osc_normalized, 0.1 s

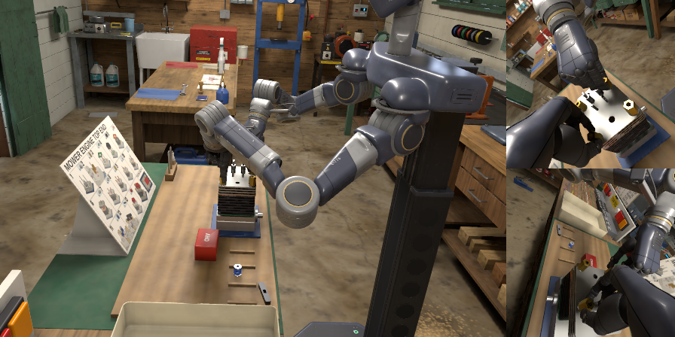R 402 -46 192, 0 0 -100, 45 89 0, 4, tips 15 34 124, 16 62 125, 6 44 69, -10 40 61, -21 40 55. L 485 40 193, 0 1 -100, 11 99 1, 3, tips 20 -34 123, 16 -62 125, 6 -44 66, -10 -40 59, -21 -40 54. Base. Camera 456 1158 722, -4 -91 -41, -100 2 6

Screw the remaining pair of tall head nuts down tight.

[0.001, 0.000, 0.003, -0.003, 0.000, -0.156, 1.00, -0.007, -0.045, 0.016, -0.008, 0.043, 0.016, 0.000, 0.000, 0.006, 0.000, 0.000, 0.007, -0.005, -0.006, 0.004, -0.003, 0.001, 0.003, -0.003, -0.001, -0.154, 1.00, 0.008, 0.039, 0.015, -0.007, -0.040, 0.016, 0.000, 0.000, 0.000, 0.000, 0.000, 0.000, 0.000, 0.000, 0.000, 0.000, 0.000, 0.000]
